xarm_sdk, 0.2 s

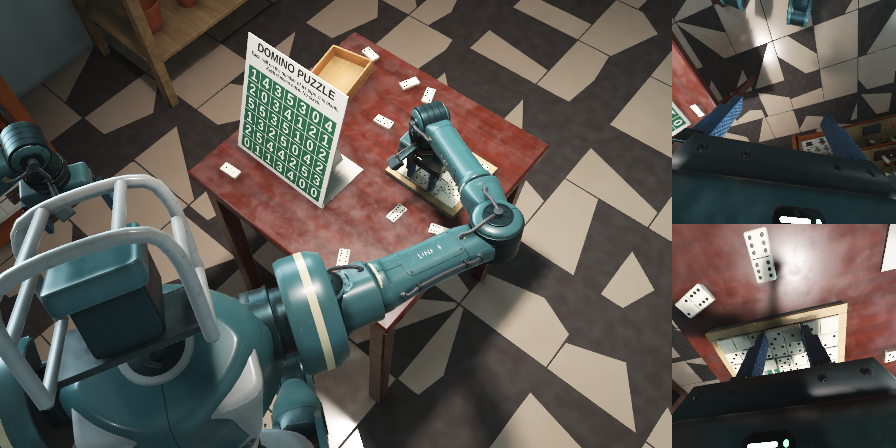R 390 -552 758, 1 0 -100, 86 51 1, 47. L 395 131 960, 0 0 -100, 0 100 0, 110. Base. Camera -295 -178 1879, 49 -12 -86, -31 -95 -4
right.set_servo_cartesian([390.5, -552.1, 757.6, 179.4, 0.5, 120.5])
right.set_gripper_position(361)
left.set_servo_cartesian([395.3, 131.2, 960.0, 180.0, 0.0, -180.0])
left.set_gripper_position(850)
base.move(0.0, 0.0, 0.0)

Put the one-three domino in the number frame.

right.set_servo_cartesian([392.3, -554.2, 756.6, 179.4, 0.5, 120.5])
right.set_gripper_position(285)
base.move(-0.1, -0.1, 0.0)
